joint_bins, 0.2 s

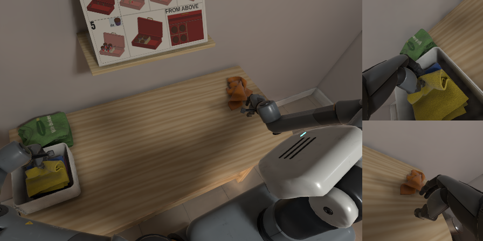R joints 54 96 -104 113 3 -46 128, 510 -472 881, 16 -11 -98, 79 -58 19, 40, tips 17 18 124, 26 75 125, 6 75 125, -15 75 121. L joints 76 72 -120 64 -43 25 159, 615 433 868, -19 1 -98, -98 5 19, 0, tips 12 -44 121, 24 -58 124, 6 -62 125, -13 -54 121. Torso joints 707. Base. Camera 66 227 1757, 48 -34 -81, -46 -88 10

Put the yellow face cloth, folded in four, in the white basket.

128 128 128 128 128 128 128 106 128 128 128 128 128 128 128 128 128 128 128 128 124 127 131 128 130 122 125 0 128 128 128 128 128 128 128 128 128 128 128 128 128 128 128 128
